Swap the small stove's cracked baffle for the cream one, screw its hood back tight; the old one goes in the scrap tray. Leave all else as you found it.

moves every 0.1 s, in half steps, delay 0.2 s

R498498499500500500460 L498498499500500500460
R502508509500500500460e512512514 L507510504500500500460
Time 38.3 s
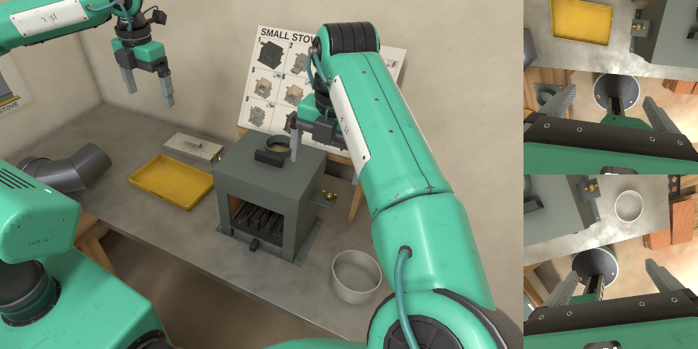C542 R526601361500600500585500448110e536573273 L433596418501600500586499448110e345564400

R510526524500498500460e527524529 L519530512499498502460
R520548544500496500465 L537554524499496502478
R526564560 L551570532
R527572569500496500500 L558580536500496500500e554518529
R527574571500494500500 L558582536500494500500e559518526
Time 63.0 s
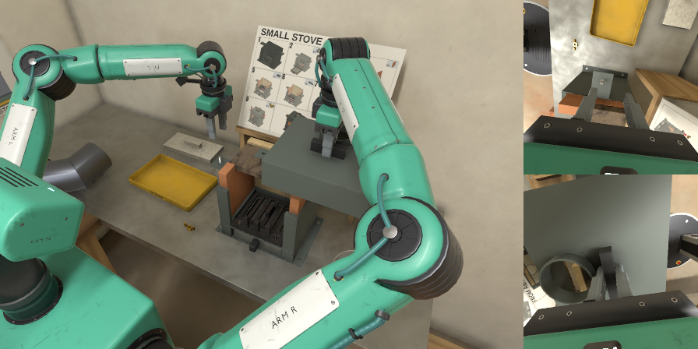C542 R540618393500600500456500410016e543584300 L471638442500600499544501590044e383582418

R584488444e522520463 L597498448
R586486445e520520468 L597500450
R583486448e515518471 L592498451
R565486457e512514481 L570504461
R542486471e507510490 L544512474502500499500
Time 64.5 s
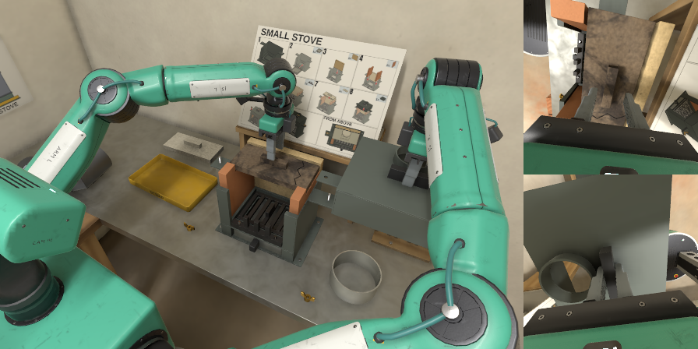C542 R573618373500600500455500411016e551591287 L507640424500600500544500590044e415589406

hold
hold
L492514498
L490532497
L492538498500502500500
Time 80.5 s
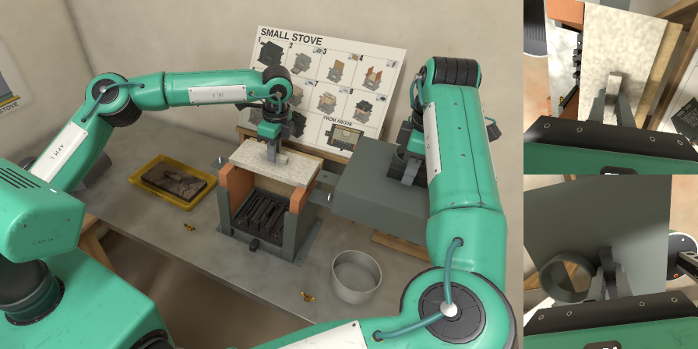C542 R573618374500600500455500411016e550591287 L506646424500600500544500590018e413595413

L494508498
hold
hold
L496504499500500500526
hold
hold
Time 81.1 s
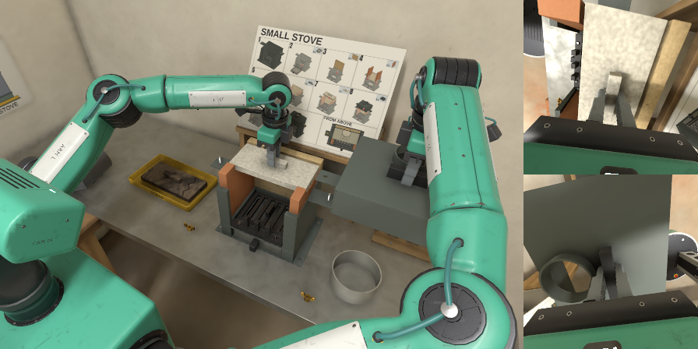C542 R573618373500600500455500411016e551591287 L506648424500600500545500590018e413597414

L495496496
L495490496
L494468498
R492486500 L489446501
R471486512 L462438509
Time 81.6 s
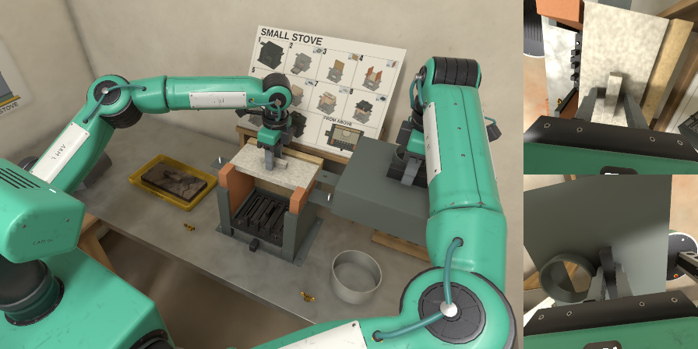C542 R573618373500600500455500411016e550591287 L506648424500600500545500590044e413596413

R448484528 L427448520
R420482545e483480535 L398468532e415470533
R402482554e477476541 L386486537
R397484557e475476549 L386496532500504500500
R399484557502498499500e472478552 L389498527500512500500
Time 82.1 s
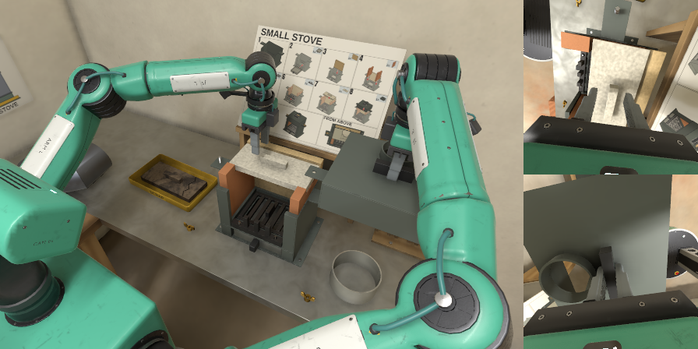C542 R564618379499600500454500411016e549589290 L494637427500600500545500590044e401590417

R401484558e468476557 L394498524499524502500
R399486557e465478560 L397496521499534502500
R399486557e462478564 L398496519498538499500
R399486557e457480564 L396496519498540499500
R399484557e454482568 L396496519500540500500
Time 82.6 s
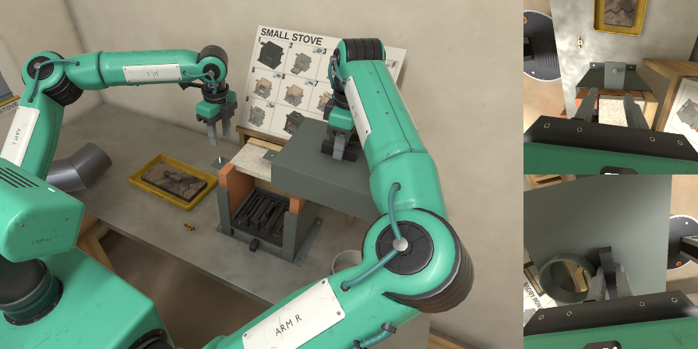C542 R535617396500600500455500411016e539581305 L463637436500600501561500579044e368589426

R399484557e450484568 L401498518499540502500
R402486556e447488570 L408504514499540502500
R407492553e449492566 L419510507500540500512
R430512539e463500552 L432518498500540500500
R458530523e484508533 L447528490499540502500
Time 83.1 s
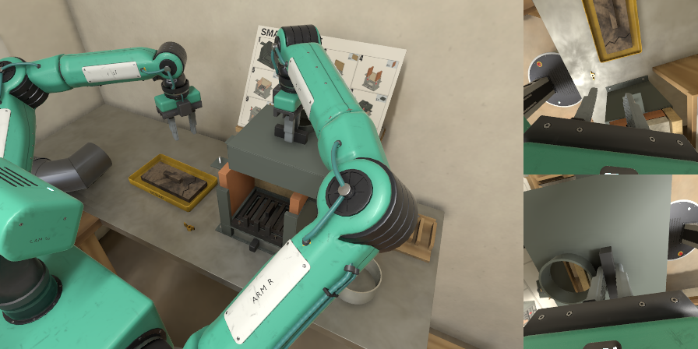C542 R509617411500600500455500411016e527577322 L438638441500600500585499552044e344595429

R484538506e501514517 L466540481499540502500
R499534498e508512509 L481548473499538502500
R506516495e507508504 L494558465500538500500
R504498495e501504504 L505566456500540500500
Re496500505 L515574450500540500500
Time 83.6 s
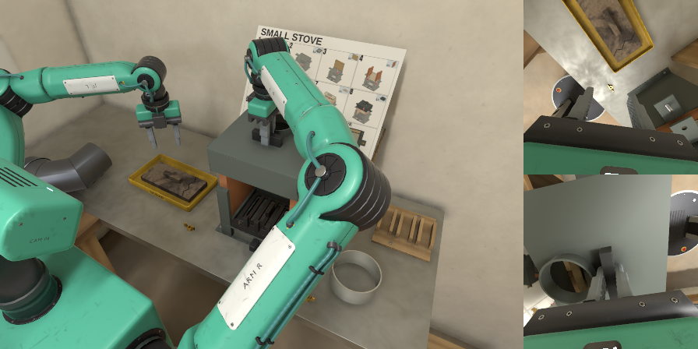C542 R500626416500600500455500411016e526579326 L428647438500600500598500522056e336601430

L524578447500540500500
L527580445498540499500
L527582445498540499500
L524582449500540500500e542528519
L523582451500538500500e545528518
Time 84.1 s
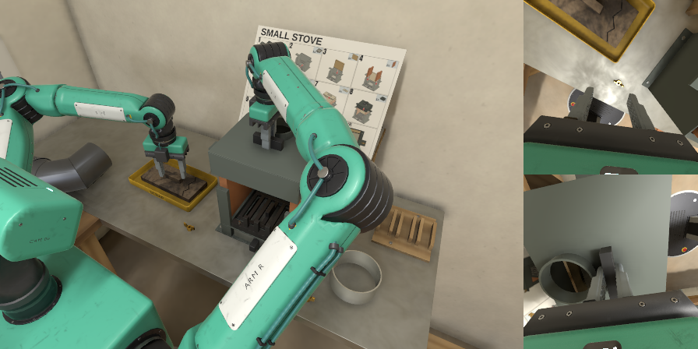C542 R501628416500600500455500411016e527580325 L433667426500600500599500485056e340609435

L519588460501530498500e540538519
L513594471501520498500e534544519
L505582483e525538514
L500562492
L499532496500500500500
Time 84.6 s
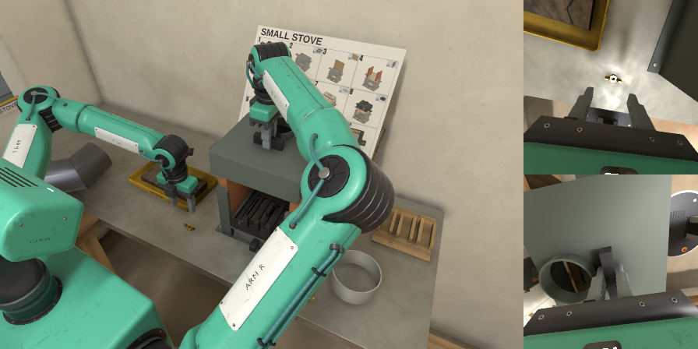C542 R501628416500600500455500411016e527580325 L438690416500600500590500457056e351617440

hold
hold
hold
hold
hold
R501488496 L501496498
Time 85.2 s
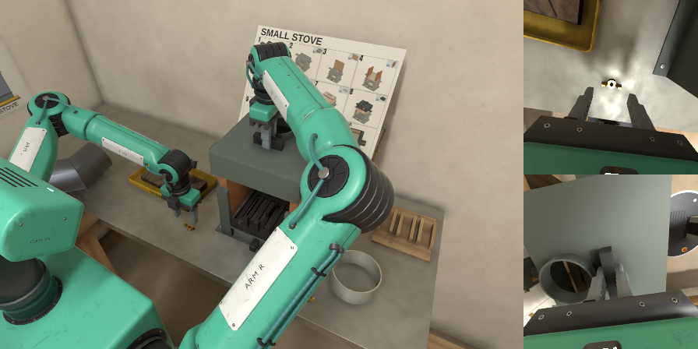C542 R501628416500600500455500411016e527580325 L439699415500600500590500456056e353621441

hold
L501498498
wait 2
R499498498
R499510498
R499522498
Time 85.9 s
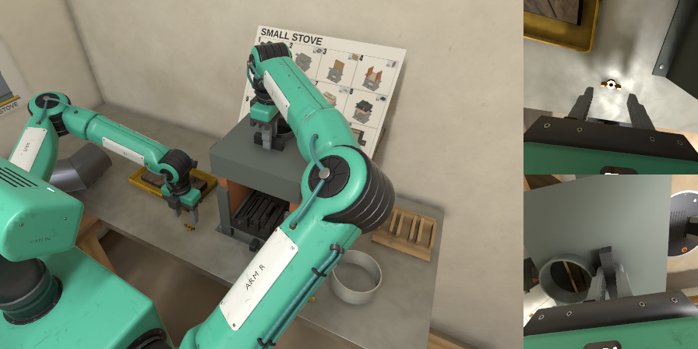C542 R501628416500600500455500411016e527580325 L439699415500600500590500456056e353621441

R499526496
R499524496e506510508
R499516496e502506507
R497510497e502506509
R497508497e502506507
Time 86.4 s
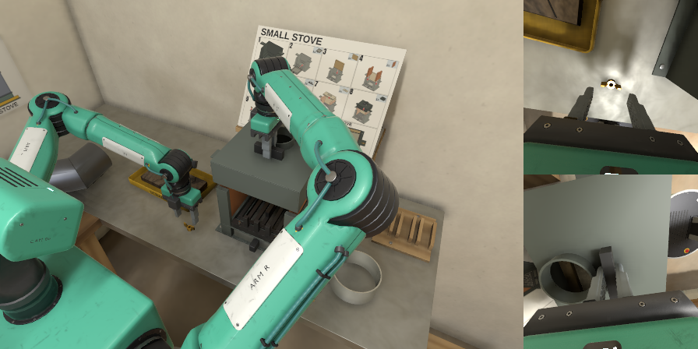C542 R502637416500600500455500411016e529582326 L439699415500600500590500456056e353621441

R499508498e502506509
R499508496e502506507
R499500496e500504506
Re498502506
hold
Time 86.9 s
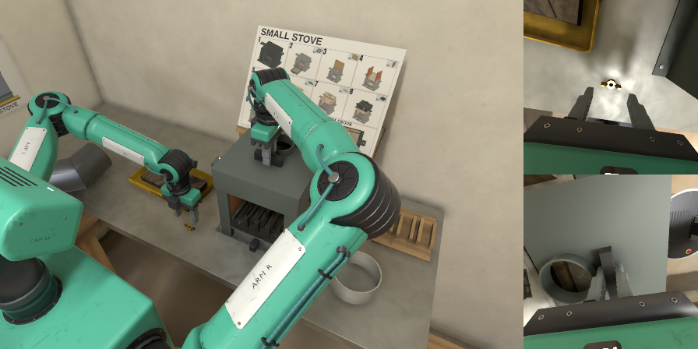C542 R502642416500600500455500411016e530584326 L439699415500600500590500456056e353621441

hold
R499500498500500500510
R499500498500500500509
hold
L500498500
R501488498
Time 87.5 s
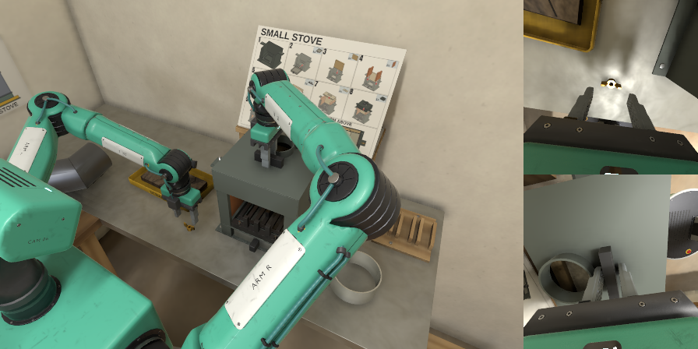C542 R501642416500600500455500411025e530584326 L439699415500600500590500456056e353621441

R501462498
R500440492500498500500e485482493
R503432482500494500500
R513444464500486500500
R526470441500472500500
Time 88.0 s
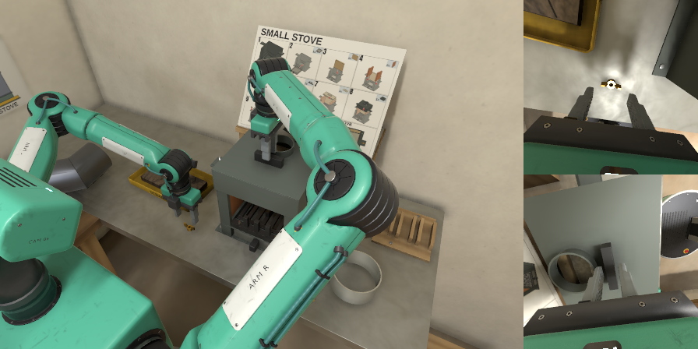C542 R502632414500600500457500410025e528581324 L439699415500600500590500456056e353621441

R533490424500464500500
R536496417500460500500
R536498417500460500500e545514428
R534498416500460500500
R534498416498460499500
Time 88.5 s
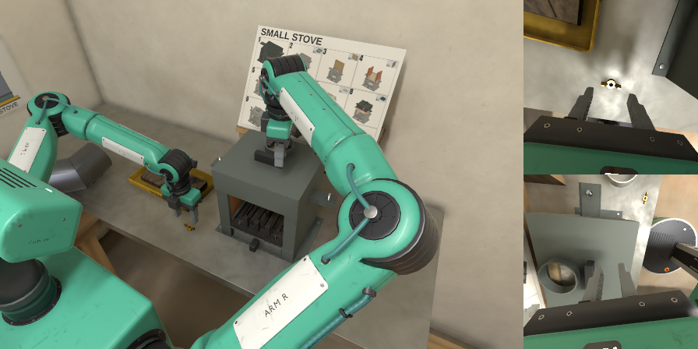C542 R510628396500600501486501401025e539582307 L439699415500600500590500456056e353621441

R534498416498460499500
R533500420500460500500
R531502424500460500500e532530435
R530510430498460499500e528532442
R525516437498462499500e526536447
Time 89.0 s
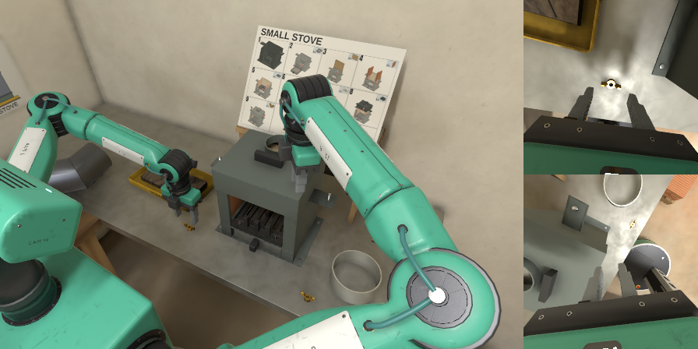C542 R519629375500600501523501403025e550590288 L439699415500600500590500456056e353621441

R521526444498462499531e525540453
R519532449498460499500e523540459
R516540455500460500500e522542463
R514546462500460500500e520542468
R511556470500460500500e518542476
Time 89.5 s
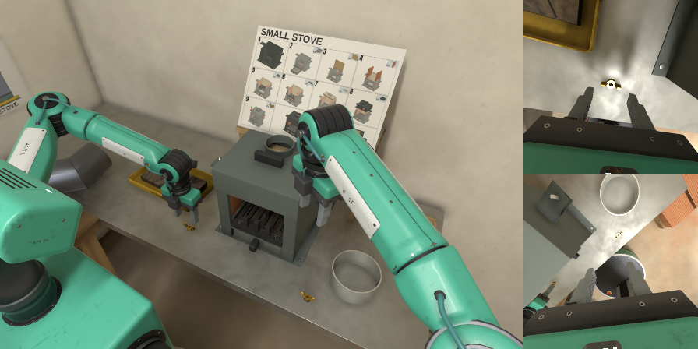C542 R525635362501600500553500415056e555598277 L439699415500600500590500456056e353621441

R507562477498460499500e516540482
R503570484498462499500e514536488
R501576490500462500500
R499584496500464500500
R499590498500472500500
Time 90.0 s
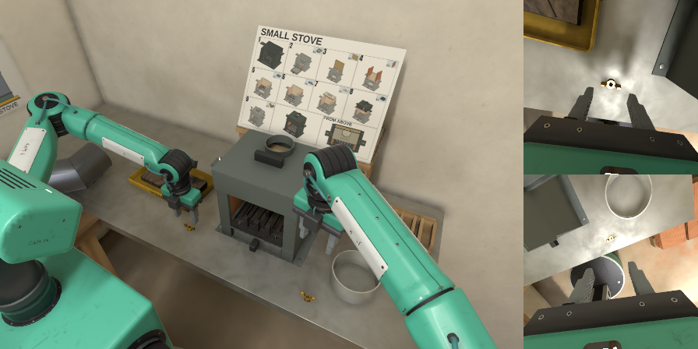C542 R528652356500600500579500439056e560609270 L439699415500600500590500456056e353621441

R498598499500482500500e511534503
R499606498e510532503
R497612497e510534507
R497614497e510536514
R498600499
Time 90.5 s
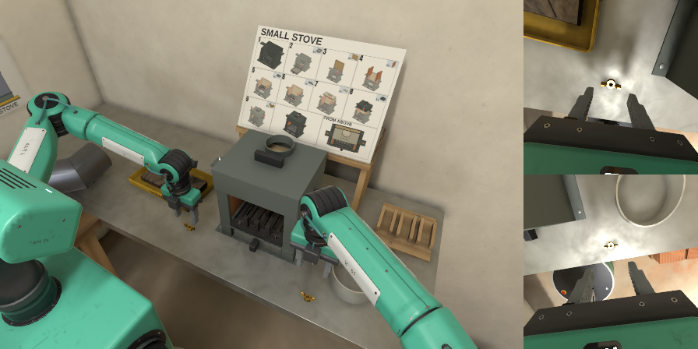C542 R528681356500600500589500455056e564620270 L439699415500600500590500456056e353621441

R498578499
R498548499
hold
R499502498
hold
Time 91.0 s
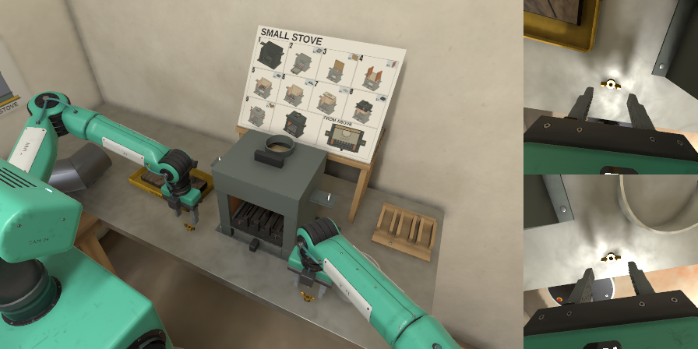C542 R528699356500600500589500454056e565626272 L439699415500600500590500456056e353621441

hold
hold
hold
R498498501
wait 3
R500514500500506500500 L498516499500498500500
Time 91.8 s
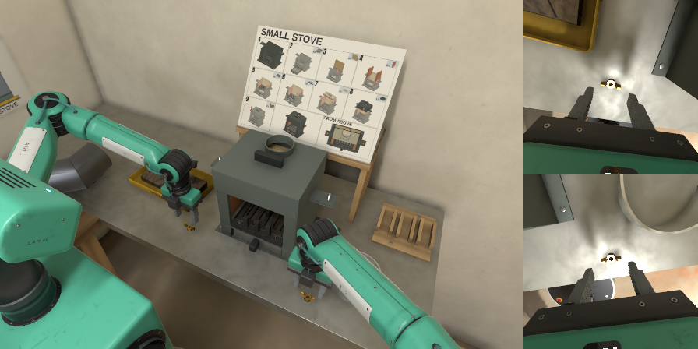C542 R528699356500600500589500454056e565626272 L439699415500600500590500456056e353621441

R502532501500512500500 L500534500500494500500
R502544501500510500500 L500546500
R500542500e502508513 L500544500
R498532499 L496534499
R499520498 L496522499
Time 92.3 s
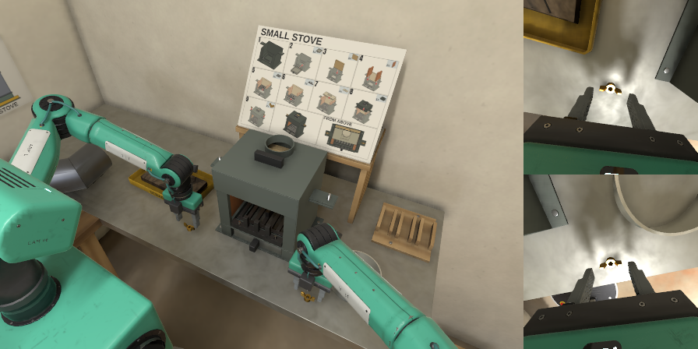C542 R529706356500600500586500449056e566629274 L439706415500600500591500459056e355626442

R499510498 L499510498
hold
R498498499
R498498499500500500460 L498498499500500500460
R498498499500500500460 L498498499500500500460
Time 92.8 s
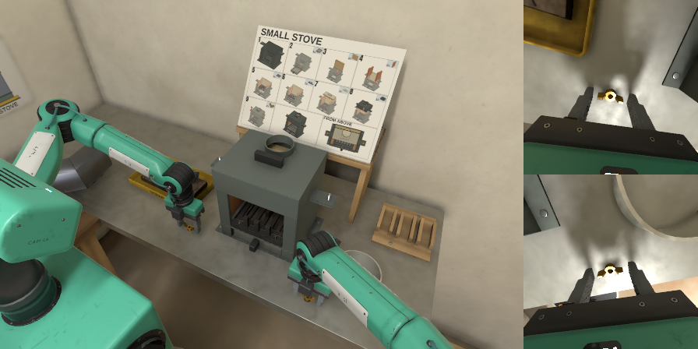C542 R529711356500600500586500449056e566630275 L439711415500600500591500459056e355627442

R498498499500500500460 L498498499501500498460
R498498499501500498490 L498498499501500498490
R498498499501500498490 L498498499500500500490
R498498499500500500490 L498498499500500500490
hold
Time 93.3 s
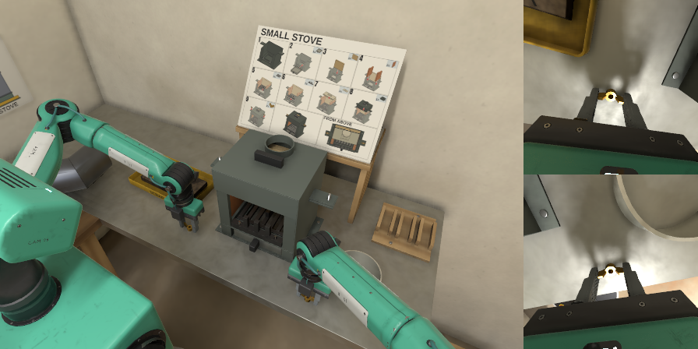C542 R529711356500600500586500449039e566630275 L439711415500600500591500459039e355627442

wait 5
L498500499
hold
hold
hold
R498472499 L498476499
R498442499 L498452499
R498412499 L498422499e491456489
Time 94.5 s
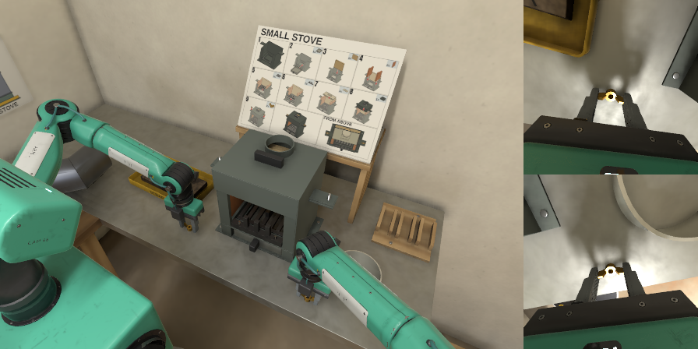C542 R529710356500600500586500449039e566629274 L439710415500600500591500459039e355627442

R498396499500498500500e491464487 L498406499
R498386499e491462489 L500396500
R498386499e490460493 L498396499
R498388499498498499500 L500396500499502502500
R498388499 L500396500
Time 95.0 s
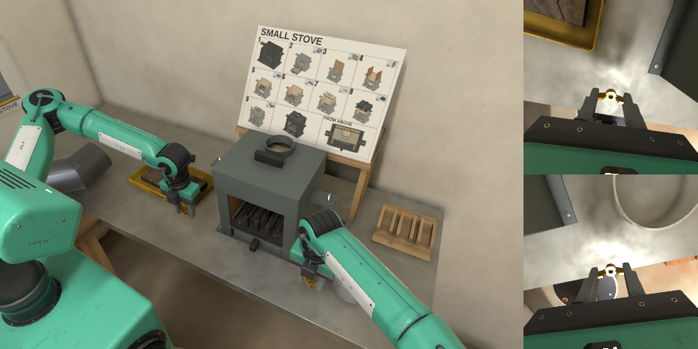C542 R528686356500600501587500450039e564621270 L439688415501600500591500459039e351615439

R499386502500498500500 L498396499
R501386504e488460507 L498396501e493458481
R503392518500498500500e485452521 L503398505e499458481
R508400536e484450539 L512400510e509462484
R517420562498498499500e485454562 L528410523500502500500e527468487
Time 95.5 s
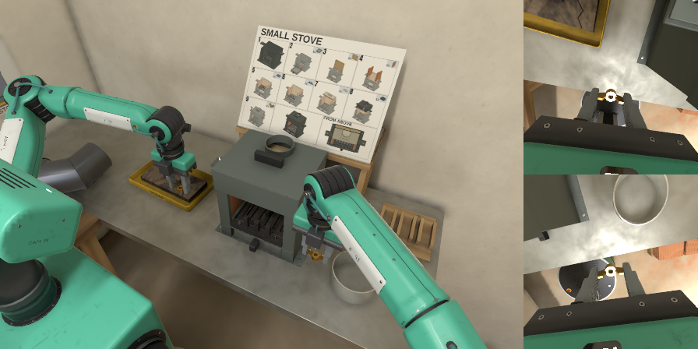C542 R529656357500600501587500451039e561611271 L439661416500600500591500458039e349604434

R524444585e484460579 L545424539e543474490
R529470599501498498500e483470589 L562448552e559484497
R531488604e485480592 L569468561e570494498
R533498606502498499500e482488595 L575486564e575502500
R531502604e480494594 L573498562502502499500
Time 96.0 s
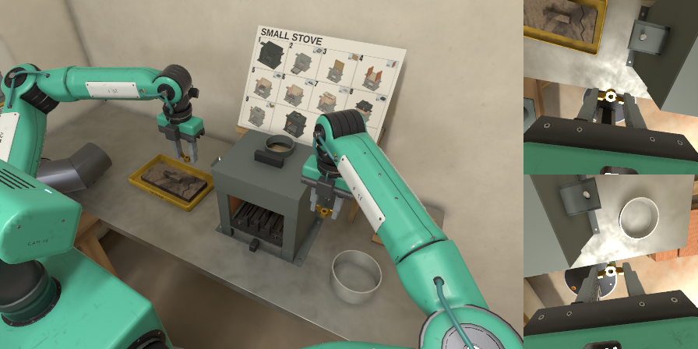C542 R534640377500600499588500453039e556601290 L450642425500600499590500457039e360598432

R524508587e481500582 L558510551
R516516563501498498500 L540518535
R509524534 L518524516
R503528511 L505524504
R500520500 L498518499
